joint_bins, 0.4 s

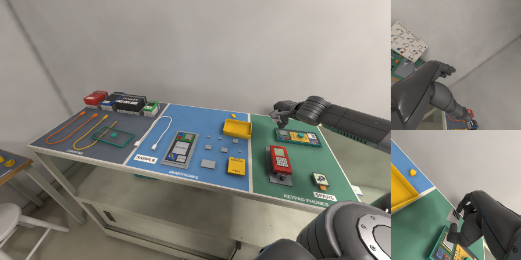R joints 91 108 -97 107 42 -44 51, 366 -652 61, 22 -27 -94, 82 -47 33, 15, tips 18 25 107, 18 67 108, 7 44 65, -10 42 57, -22 41 52. L joints 32 43 36 130 52 -83 94, 410 404 377, 80 -59 0, -59 -80 -5, 96, tips 15 12 123, 21 -106 124, 4 -106 125, -13 -107 122, -28 -104 102. Torso joints 377. Base. Head -32 39. Camera 63 -46 469, 66 -41 -63, -52 -85 0

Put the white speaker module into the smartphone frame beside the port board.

123 130 137 139 173 146 52 1 128 128 128 128 128 128 128 128 128 128 128 128 128 128 128 127 128 128 128 128 128 128 255 128 128 128 128 128 128 128 128 128 128 128 128 128 128 128 129 128 128 128 128 128
